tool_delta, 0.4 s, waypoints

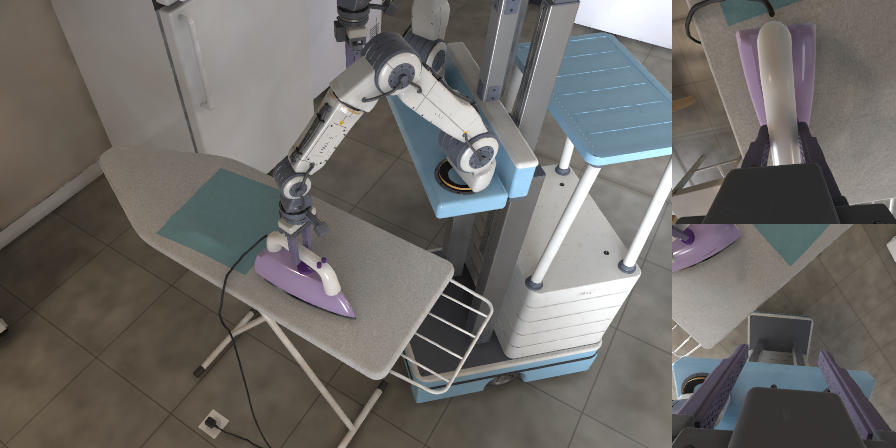R 20 758 1131, 0 100 0, -19 0 98, 80. L -110 1034 825, 0 100 0, 65 0 76, 29. Camera 2035, -2 75 66, 100 3 0

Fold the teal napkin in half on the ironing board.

R500500500 L494503479500500497471
